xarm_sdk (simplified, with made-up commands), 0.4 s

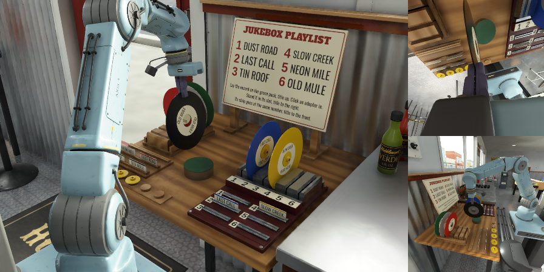R 562 241 233, -4 -19 -98, 4 -98 19, 1. Base. Camera -249 -561 647, 67 60 -44, 65 -76 -3
arm.set_servo_cartesian([562.4, 240.8, 233.0, 168.9, 2.7, 1.7])
arm.set_gripper_position(10)
base.move(0.0, 0.0, 0.0)

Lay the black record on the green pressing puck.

arm.set_servo_cartesian([527.8, 226.1, 218.2, 152.4, -2.2, 31.1])
arm.set_gripper_position(0)
base.move(0.0, -0.1, 0.0)
